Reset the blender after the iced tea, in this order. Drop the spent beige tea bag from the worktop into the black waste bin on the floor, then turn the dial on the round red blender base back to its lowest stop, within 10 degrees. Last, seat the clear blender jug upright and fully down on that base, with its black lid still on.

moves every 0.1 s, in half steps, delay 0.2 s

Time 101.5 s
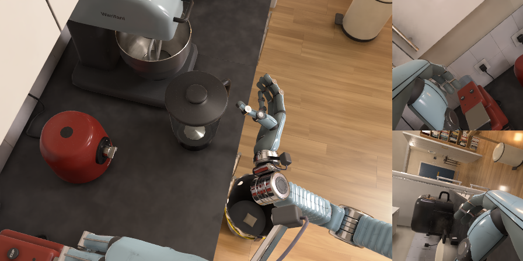C565 R540697368432464565558529576108t516524626i525655627m507656627r488656622l472656603e607742294 L482623258500600500597500474108t516477626i525345627m506345627r489344622l472344603e534619187

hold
R496504483496500502500t500503500i500495500m500495500r500495500l500496503
R492508464489502503500t500507502i500487500m500488500r500488500l500484503
R487512437480504504500t500511501m500488500r500488500
R481518416473506503500t500511500i500488500m500488500r500488500l500489499e449504449
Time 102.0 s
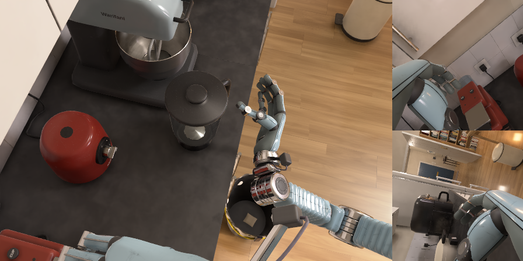C565 R540697367433465565558530576108t516525626i525654627m507655627r488655622l472655604e606743293 L482623259500600500597500474108t516477626i525345627m506345627r489344622l472344603e534619187

R474520407468506503500t500513500i500487500m500488500r500488500l500490499e444494463
R467520405468504503500i500487500m500488500r500488500l500489500e439488464
R452516416468498503500i500488500m500488500r500488500l500495500e431484454
R434510427468490503500t500505498i500494500m500495500r500495500l500497500e427476453
R419504438469486504500t500505499i500496500m500495500r500495500
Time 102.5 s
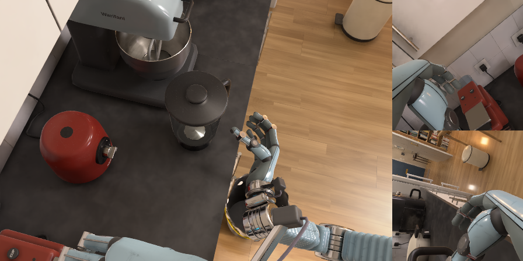C565 R534703345437481575559550563078t516539629i525632627m507635627r488634622l473632606e592742281 L482623258500600500597500474108t516477626i525345627m506345627r489344622l472344603e534619187

R412502445470484503500t500501500m500499500l500498500
R411502452470482503500t500504501i500495501m500496500
R413504459469480504500t500505500i500500501m500498500
R416504473473482506500t500504500i500501500
R420506490476482508500t500503500e459464498
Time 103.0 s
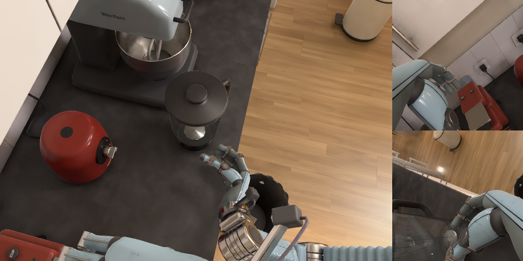C565 R512706328428500569550569552064t516546628i525625627m507627627r489626622l472629606e572733269 L482623258500600500597500474108t516477626i525345627m506345627r489344622l472344603e534619187

R422508506478482510500i500499500m500499500e465466500
R426508517478482510500t500505500i500495500m500497500e466464499
R426510517478482510500t500501500i500499500m500499500e469462507
R426510517481484510500t500505500i500498500m500499500
R426510520481484510500t499500500i500503500m500502500
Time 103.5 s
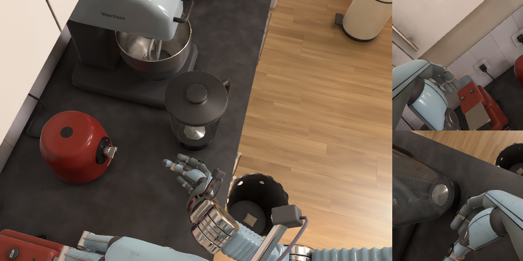C565 R488708326417510555537583541057t516551628i525624628m507625627r489626622l472629606e560722266 L482623258500600500597500474108t516477626i525345627m506345627r489344622l472344603e534619187

R427510521478484510500
R429510519479484511500t500499500
R436508518482484511500
R453506514486488506500
R471504511492494503500
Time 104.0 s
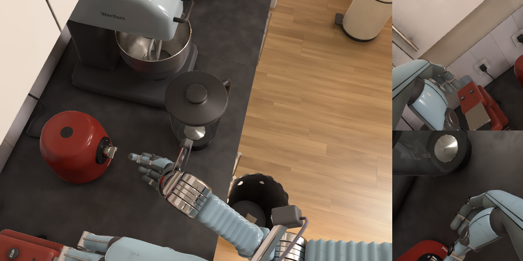C565 R467711329409511540524593528055t516553628i525625628m507625627r489626622l472629606e552711271 L482623258500600500597500474108t516477626i525345627m506345627r489344622l472344603e534619187

R488502508496496502500
R499500504499498501500
hold
R501500501
hold
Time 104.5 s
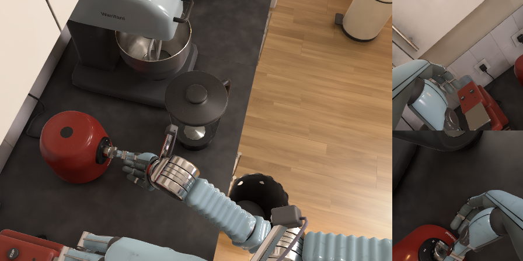C565 R459712331406511533519596522056t516553628i525625628m507625627r489626622l472629606e550705274 L482623258500600500597500474108t516477626i525345627m506345627r489344622l472344603e534619187

hold
hold
hold
hold
hold
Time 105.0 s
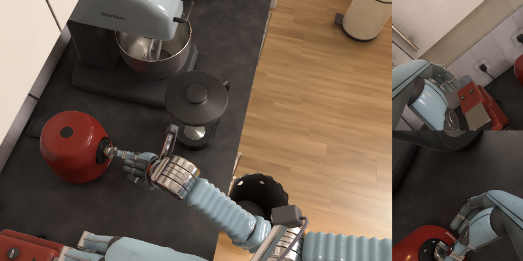C565 R459712331406511533519596522056t516553628i525625628m507625627r489626622l472629606e550705275 L482623258500600500597500474108t516477626i525345627m506345627r489344622l472344603e534619187

hold
hold
hold
hold
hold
